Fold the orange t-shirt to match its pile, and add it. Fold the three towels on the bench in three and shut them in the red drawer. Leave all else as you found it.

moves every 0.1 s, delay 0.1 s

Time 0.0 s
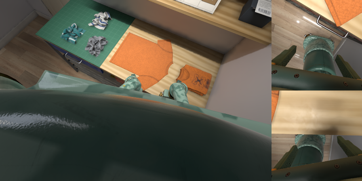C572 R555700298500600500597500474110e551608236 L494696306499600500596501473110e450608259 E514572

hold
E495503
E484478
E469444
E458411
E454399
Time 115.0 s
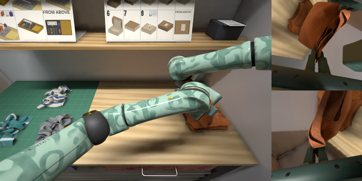C544 R576593362566565537443576469009e583522299 L575593324566565537557424531009e466574292 E500543

B498468501
B498473500
B498479500
B499484500
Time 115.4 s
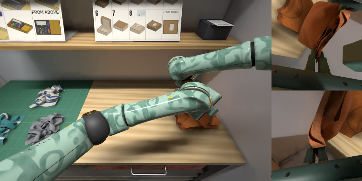C544 R576593362566565537443576469009e585522299 L575593324566565537557424531009e469574292 E500543

B500490500
hold
hold
hold
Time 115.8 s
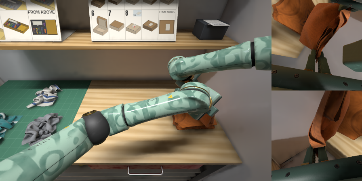C544 R576593362566565537443576469009e585522299 L575593324566565537557424531009e469574292 E500543

hold
hold
hold
hold
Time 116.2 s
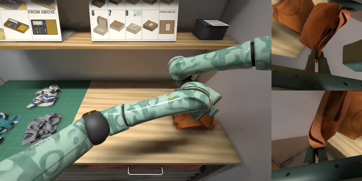C544 R576593362566565537443576469009e585522299 L575593324566565537557424531009e469574292 E500543

hold
R502499503501501498500 L503499503501501498500
R506499508502503497500e496509503 L506500507501503496500e501500500
R509500513502505495500e495517505 L509499512502505495500e500498501
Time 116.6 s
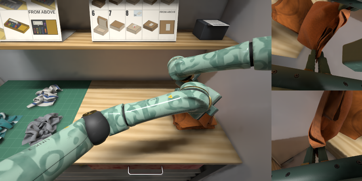C543 R576593364568564537444577470009e585522299 L576593325568564536557423530009e469574292 E500543

R511500515503506493500e493521506 L510499515503506493500
R511499515503506493500e491520506 L510499515503506493500
R510499513503505494500e490515505 L509498514503505493500
R507499510502503495500e492513504 L507498510502504495500
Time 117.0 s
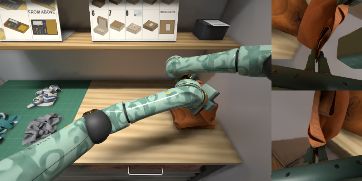C544 R581593370576557532448582478009e582530301 L580593331576557532552418523009e470573292 E500543

R505498507502502496500e495509502 L505498507502503496500
R502500503501501498500e497506501
R501499500e500502500
hold
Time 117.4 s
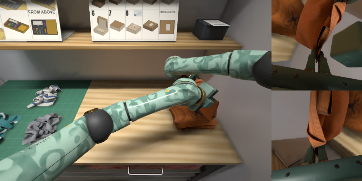C544 R583593372579553530450585481009e579534303 L582593334579553531549415519009e471572292 E500543

hold
hold
hold
hold
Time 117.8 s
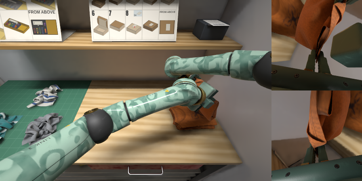C544 R583593372579553531451585481009e580534302 L582593334579553531549415519009e471572292 E500543

hold
hold
hold
hold
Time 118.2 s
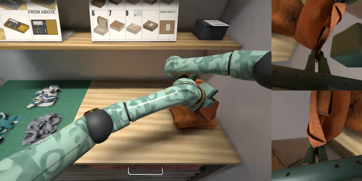C544 R583593372579553531451585481009e580534303 L582593334579553531549415519009e471572292 E500543

hold
B500497500
B500487499
B501476499
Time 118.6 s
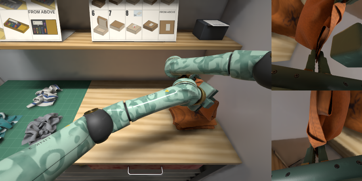C544 R583593372579553531451585481009e580534303 L582593334579553531549415519009e471572292 E500543

B501468499
B501468498
B501477498
hold
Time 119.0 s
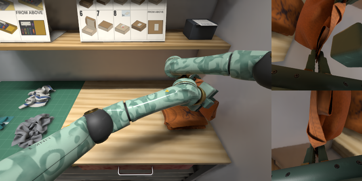C544 R583594372579553531450585481009e577534303 L582594334579553531550415519009e468572292 E500543

hold
hold
hold
hold
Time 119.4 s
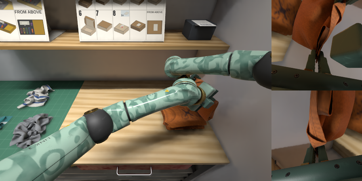C544 R583593372579553531451585481009e580534303 L582593334579553531549415519009e471572292 E500543

hold
hold
hold
R500505500e500505501 L501504499e505516492
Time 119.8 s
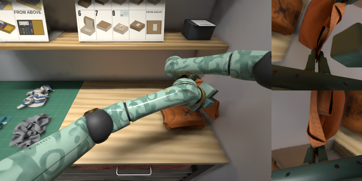C544 R583593372579553531451585481009e580534303 L582593334579553531549415519009e471572292 E500543

R500514500e502513503 L501513500e511535484
R500521500e503519504 L500521501e511543484
R500521500e504519505 L499521501e507537492
R500516500e504516504 L499517500e502528499
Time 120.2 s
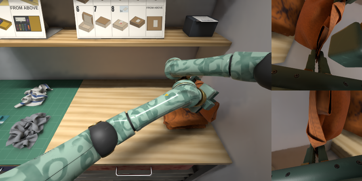C544 R583595370579553531450585481009e580533302 L582594332579553530550415519009e474578285 E500543

R500507499e503508502 L500508498e501516501
L500501498
hold
R500499499
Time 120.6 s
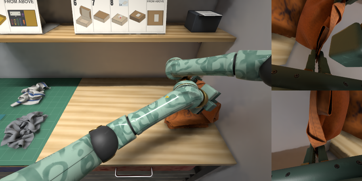C544 R583593369579553531451585481009e582533301 L582593330579553531549415519009e475581283 E500543

hold
hold
hold
L500499499
hold
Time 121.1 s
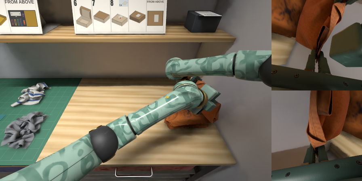C544 R583593369579553531451585481009e582533301 L582593330579553531549415519009e475581283 E500543

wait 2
R497502500501500501500 L497503500501501501500
R494506500502501502500 L494507500502501502500e493500505
R490511501503502503500 L491511500503501503500e488499509
R487514501504502504500 L488514500503502504500
R486515501504503505500 L487515501504503505500
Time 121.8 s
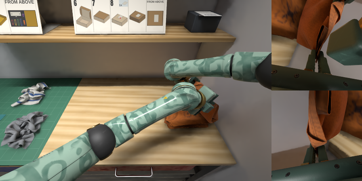C544 R580597369578555531447583484009e579535302 L579597331577555531553417516009e471581286 E500543

R486513501504503505500 L486515501504504505500
R486513500504504505500 L485513500504504505500
R484513500504504505500 L484514500504505506500
R484513500504504505500 L485514500504505506500
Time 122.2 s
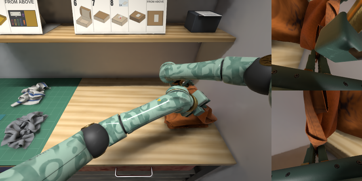C544 R575602370575559530441580491009e576538303 L574602331575558531559420509009e467583287 E500543

R485514500505504505500 L485513500504505505500
R486514500505504505500 L485514500504504505500
R486514501504504504500 L487514500504504504500
R486514501504505504500 L487515500504505504500
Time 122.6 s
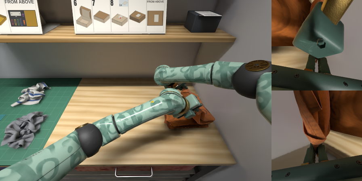C544 R568609370572563530435576499009e571542304 L568608332572563529565424500009e462585288 E500543

R487515500504505504500 L487515500504505504500
R488515500505505503500 L487516500504505503500
R488516500505504503500 L488516500504505503500
R489516500504504503500 L489516500504505503500
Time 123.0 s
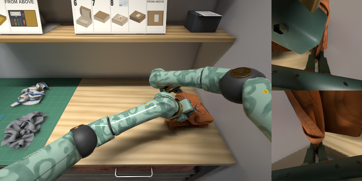C544 R563615370571565528431572508009e565548304 L562615332571565528569428492009e457587288 E500543

R490516500504504503500 L490516500504505503500
R491517500504504503500 L491517500504504503500
R491517500504504503497 L491518500503504503500
R491517500503503503500 L492518500503503503500
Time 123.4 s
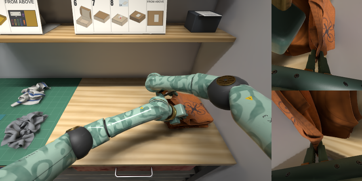C544 R558622371570566527429568517009e560554304 L558623332570566527571432483009e453589287 E500543

R493517500503503503500 L492517500503503503500
R494517500503503503500 L494516499503503503500
R495515500503503503500 L495515500503503503500
R496511500503502502500 L497511500502502502497
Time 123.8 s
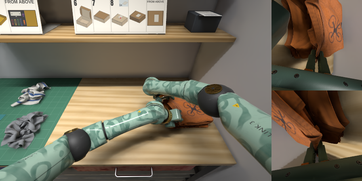C544 R555630371568568527427564523009e554560302 L555630333568568527573436477009e452590286 E500543

R497508500 L497508499501502501500
hold
hold
R499505499 L499505501500500502500
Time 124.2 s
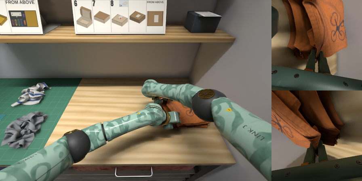C543 R554633371568568527427563526009e551563302 L554633333569568527573437474009e451591287 E500543

hold
L499504501
R499505500500501502500
hold
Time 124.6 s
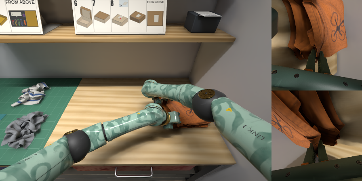C543 R554633371568568528427563526009e551563302 L554633333568568527573437473009e451591286 E500543

hold
R496503500500500503500 L496503501
R493502500 L493501501500500502500
R491501499500500503500 L491500501499500503500
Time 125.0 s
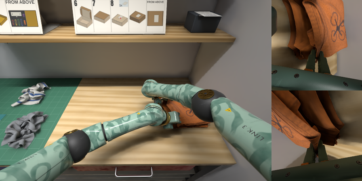C543 R554632371568568527427563526009e551563302 L554633333568568527573437473009e451591286 E500543

R491500499500500503500 L492499501
R494500500 L495499501
hold
hold
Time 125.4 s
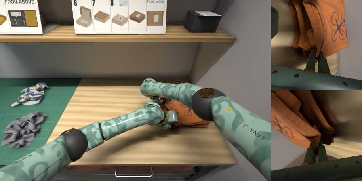C543 R552632371567569527425561526009e551562302 L551632333567569526574438474009e449591287 E500543

hold
R500500500500500500500
hold
hold
hold
R500500500500500500500
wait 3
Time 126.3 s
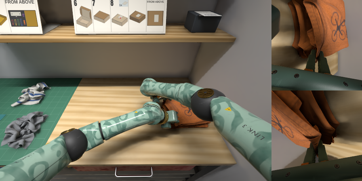C543 R552632371567569527426562526009e550562301 L551632333567569526574438474009e449591287 E500543

R500500500500500500516 L499501501500499501515
hold
hold
hold
hold
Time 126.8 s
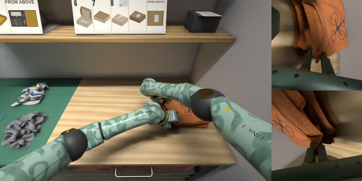C543 R552632371567569527426562525021e550562301 L551632333567570527575438474024e449591287 E500543

hold
R500500500
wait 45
R499500500
R494497498500500502500 L496497498
R488493495 L491492496
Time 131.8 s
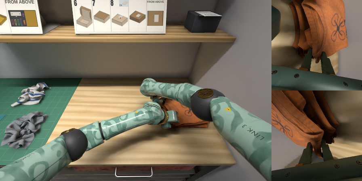C543 R552632371567569527426562526025e550562301 L551632333566570527575439474024e449591287 E500543

R481487493 L484486494
R477482491 L479482491501500500500
R477482490 L475483490501499501500
R480484490501501501500 L475486490499499503500
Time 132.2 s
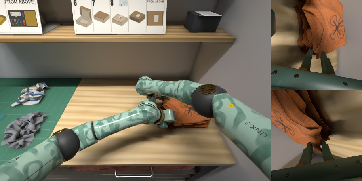C544 R544627368566570527425561526025e550558302 L544627331566570527575439474024e441591287 E500543

R481486489501501504500 L473489490498498505500
R482487489501501506500 L472491490498498508500
R483487489501501507500 L471491489497497509500
R484487489501501506500 L471491489497497510500
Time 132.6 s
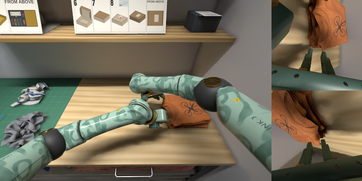C544 R536621364562573528422556527025e551553303 L533622327560575528580444477024e432591288 E500543

R484489489501501507500 L470492489497497510500
R484489489501501507500e505486502 L469493489497497510500
R486490488501501507500 L468493489497497510500
R487490488501501506500 L468494488497497510500
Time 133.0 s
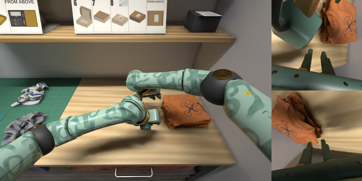C544 R529616360555578529417548529025e554548304 L520619322548583528588455483024e424587290 E500543

R489492487501501507500 L468495488497497510500
R490493487501501507500 L467496488497497510500
R492494488501501506500 L469497489498498509500
R493495489500500505500 L472499490498498508500
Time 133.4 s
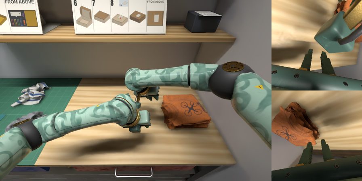C544 R524613355547583530413539531025e558543305 L506616318535590527594466489024e417582291 E500543

R496497492500500504500 L478499492498498507500
R498498494500500503500 L485499494498498505500
L493500496
hold
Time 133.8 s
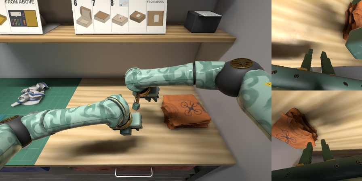C544 R522611351542585530411533531025e561541305 L497616314526593526596475492024e412578291 E500543

hold
L500499500
R500500499
hold
B500501500
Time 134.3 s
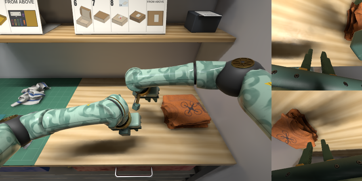C544 R521611351542586530411533531025e561541305 L496616314526593525597476492024e411578292 E500543

B500505500
B501511500
B501517500
L498500500 B501523500
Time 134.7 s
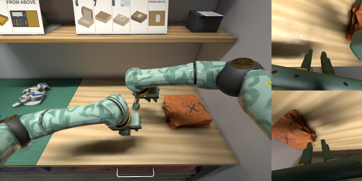C543 R521611351542586530411533531025e562541305 L496616314525593525597476493024e412578292 E500543

B502528500
B503534500
B503539501
B503545501
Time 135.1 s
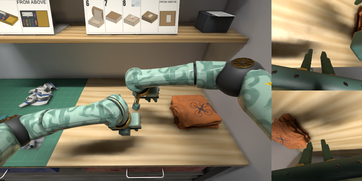C544 R521611351542586530411533531025e563541305 L496616314525593525597476492024e413578291 E500543

B503549500
B503552500
B503556500
B504559500
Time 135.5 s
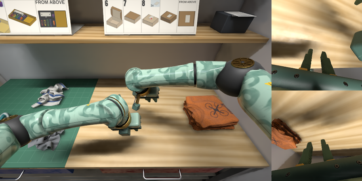C544 R521611351542586530411533531025e564541305 L496616314525593525597476493024e414578291 E500543

B504562501
B504564501
B504565500
B504567500
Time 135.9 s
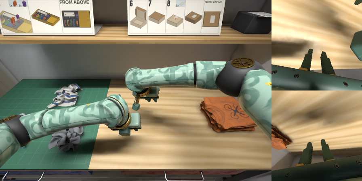C544 R521611351542586530411533531025e565541305 L496616314525593525597476492024e415578291 E500543

B504566501
B505567501
B505567500
B504564500
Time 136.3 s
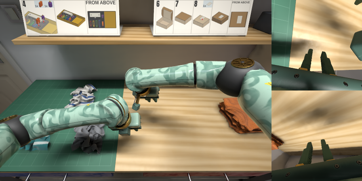C544 R522611351542586530411533531025e565541305 L496616314526593525597476492024e415578291 E500543

B504562500
B504559501
B503557501
B503553500
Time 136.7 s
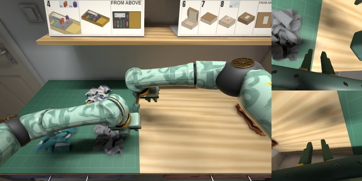C544 R522611351542586530411533531025e564541305 L496616314526593525597475492024e414578291 E500543

B503550500
B503545500
B503540500
B502534500
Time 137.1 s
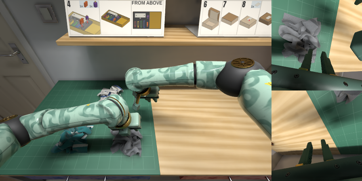C544 R522611351542586530411533531025e564541305 L496616314526593525597475492024e414578291 E500543

B502529500
R501499499 B502523501
B501517501
B500512500
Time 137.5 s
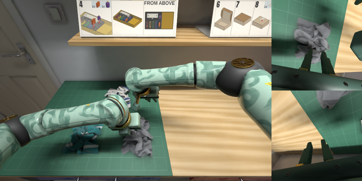C544 R522611351542586530411533531025e563541305 L496616314526593525597475492024e413578291 E500543

hold
hold
hold
hold
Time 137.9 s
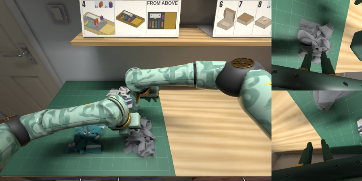C544 R521611351542586530411533531025e561541305 L496616314525593525597476492024e411578291 E500543

hold
hold
hold
R500500494500503501507 L499500498500503501508
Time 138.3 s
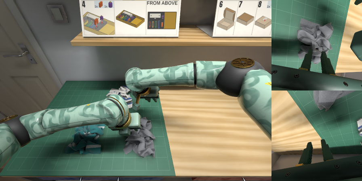C544 R521611351542586530411533531025e561541305 L496616314526593525597476492024e411578292 E500543

R500500487500506503500 L497500496500507502500
R500500479500509505500 L495500494501511503500
R500500475500512507500 L494500492501513503500
R500501473500513507500 L493500492500515503500
